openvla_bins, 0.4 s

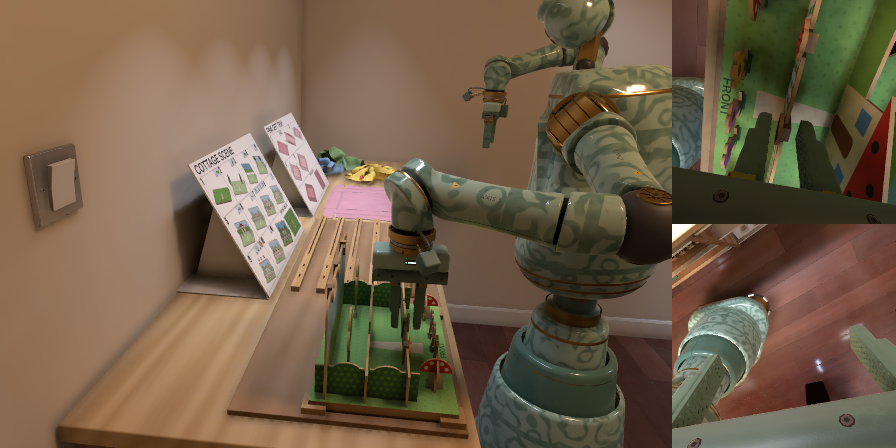R 477 -259 1523, -3 95 32, 39 -29 88, 110. L 110 150 765, -2 95 32, -99 -5 9, 23. Base. Camera 461, 3 -95 -32

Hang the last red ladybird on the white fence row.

128 128 128 128 128 128 255 129 108 124 128 128 128 54 128 128 128
